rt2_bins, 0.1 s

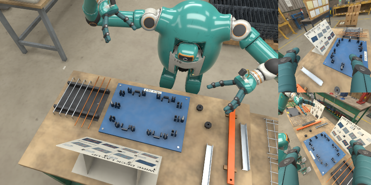R 310 -312 450, 51 60 -62, 81 -58 12, 126, tips 0 -75 146, 12 74 147, -12 74 147. L 482 150 330, 50 -76 -42, -87 -43 -24, 126, tips 0 75 145, 12 -74 147, -12 -74 147. Base. Camera 1006 -28 1045, -55 -17 -82, -24 97 -4

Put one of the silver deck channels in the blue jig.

0 128 128 128 128 128 128 0 128 128 128 128 128 128 128 128 128 128 128 128 128 128 128 0 128 128 128 128 128 128 128 128 128 128 117 127
